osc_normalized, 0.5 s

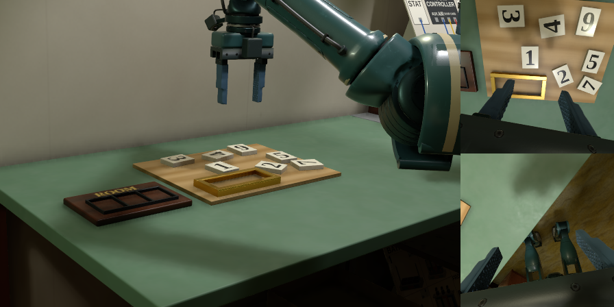R 416 4 280, 0 0 -100, 0 -100 0, 110. L 455 455 159, -1 0 -100, 51 -86 0, 66. Base. Camera -773 468 385, 96 0 -27, 1 -100 5

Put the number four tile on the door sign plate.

[0.000, 0.000, 0.000, 0.000, 0.000, 0.000, -1.00, 0.443, 0.196, -0.437, 0.015, 0.001, 0.486, -0.21, 0.000, 0.000, 0.000]
